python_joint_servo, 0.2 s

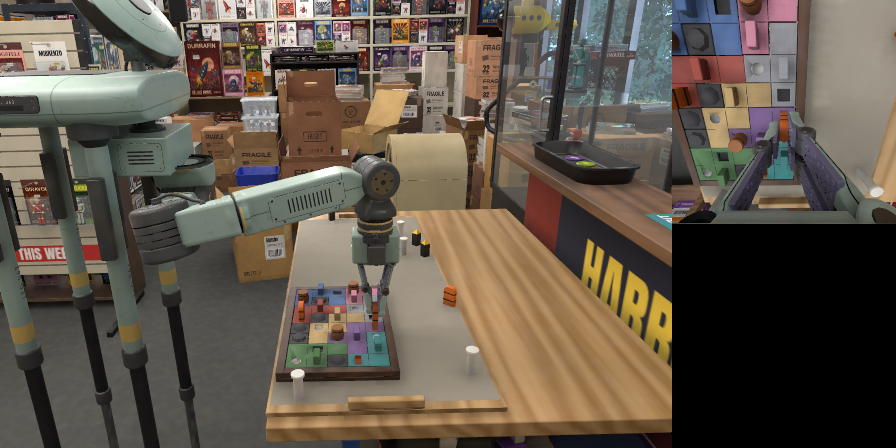R joints 86 100 -79 102 -78 98 -71, 636 -273 78, 0 0 -100, 100 -2 0, 9. Torso joints 619. Base. Camera 565 -1132 550, 0 94 -34, 100 -1 -2
arm.servo_j([1.495, 1.737, -1.379, 1.780, -1.368, 1.718, -1.235])
arm.gripper.move(0.009)
torso.move(0.619)
base.move(0.000, 0.000, 0.000)

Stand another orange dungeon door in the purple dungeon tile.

arm.servo_j([1.496, 1.736, -1.380, 1.785, -1.369, 1.716, -1.231])
arm.gripper.move(0.000)
